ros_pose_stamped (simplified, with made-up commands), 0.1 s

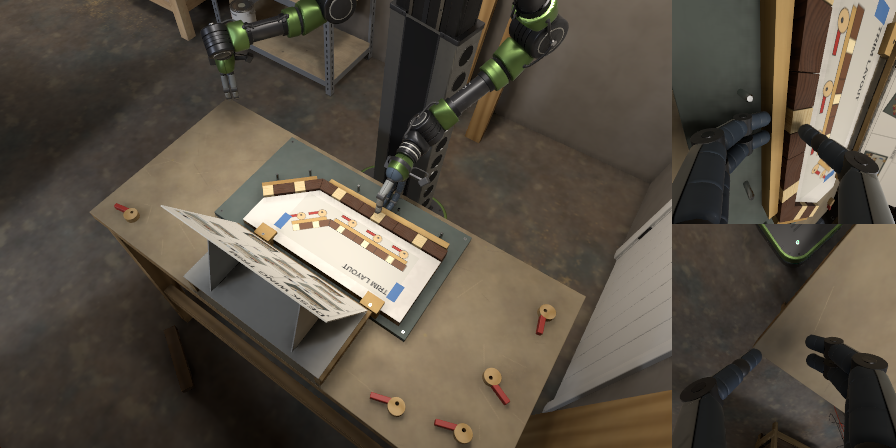R 349 -398 88, 0 0 -100, 56 83 0, 48, tips 0 -33 146, 12 31 146, -12 32 146. L 322 234 60, 58 10 -81, 80 13 59, 30, tips 0 25 145, 12 -23 146, -12 -23 146. Base. Camera 898 656 1094, -36 -39 -85, -72 69 -1
right_pose: {position: {x: 0.3494, y: -0.3985, z: 0.0882}, orientation: {x: 0.294, y: 0.956, z: 0.001, w: 0.001}}
right_gripper: {position: 0.0479}
right_thumb: {thumb_x: 0.0000, thumb_y: -0.0333, thumb_z: 0.1455}
right_index: {index_x: 0.0115, index_y: 0.0314, index_z: 0.1462}
right_middle: {middle_x: -0.0115, middle_y: 0.0318, middle_z: 0.1462}
left_pose: {position: {x: 0.3219, y: 0.2336, z: 0.0598}, orientation: {x: 0.613, y: 0.727, z: 0.239, w: 0.199}}
left_gripper: {position: 0.0303}
left_thumb: {thumb_x: 0.0000, thumb_y: 0.0245, thumb_z: 0.1453}
left_index: {index_x: 0.0115, index_y: -0.0232, index_z: 0.1462}
left_middle: {middle_x: -0.0115, middle_y: -0.0226, middle_z: 0.1463}
base: {forward: 0.0000, left: 0.0000, turn_left: 0.000}

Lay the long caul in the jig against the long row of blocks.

right_pose: {position: {x: 0.3495, y: -0.3982, z: 0.0882}, orientation: {x: 0.294, y: 0.956, z: 0.001, w: 0.001}}
right_gripper: {position: 0.0476}
right_thumb: {thumb_x: 0.0000, thumb_y: -0.0329, thumb_z: 0.1451}
right_index: {index_x: 0.0115, index_y: 0.0316, index_z: 0.1462}
right_middle: {middle_x: -0.0115, middle_y: 0.0314, middle_z: 0.1461}
left_pose: {position: {x: 0.3252, y: 0.2346, z: 0.0595}, orientation: {x: 0.613, y: 0.726, z: 0.238, w: 0.199}}
left_gripper: {position: 0.0302}
left_thumb: {thumb_x: 0.0000, thumb_y: 0.0245, thumb_z: 0.1454}
left_index: {index_x: 0.0115, index_y: -0.0223, index_z: 0.1461}
left_middle: {middle_x: -0.0115, middle_y: -0.0222, middle_z: 0.1462}
base: {forward: 0.0001, left: -0.0001, turn_left: 0.000}
